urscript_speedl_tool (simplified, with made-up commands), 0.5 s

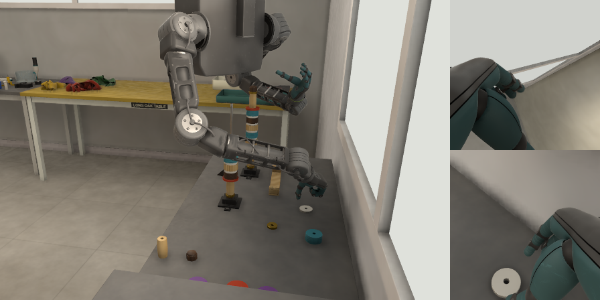R 305 619 1232, -12 92 37, 95 0 30, 38, tips 15 11 124, 15 83 126, 6 44 74, -10 40 66. L 250 203 1444, -67 -63 -39, -67 29 68, 96, tips 15 12 123, 21 -106 124, 4 -106 125, -13 -107 122. Base. Camera 695, 0 34 94, 100 -1 0

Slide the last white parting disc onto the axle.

right: speedl(in_tool([-0.034, 0.017, 0.046, -0.07, 0.01, 0.17]), a=5)
right: rq_move(156)
right: set_thumb([0.000, 0.000, 0.000])
right: set_index([0.000, 0.000, 0.000])
right: set_middle([0.000, 0.000, 0.000])
right: set_ring([0.000, 0.000, 0.000])
left: speedl(in_tool([0.000, 0.000, 0.000, 0.00, 0.00, 0.00]), a=5)
left: rq_move(0)
left: set_thumb([0.000, 0.000, 0.000])
left: set_index([0.000, 0.000, 0.000])
left: set_middle([0.000, 0.000, 0.000])
left: set_ring([0.000, 0.000, 0.000])
set_base([0.000, 0.000, 0.000])
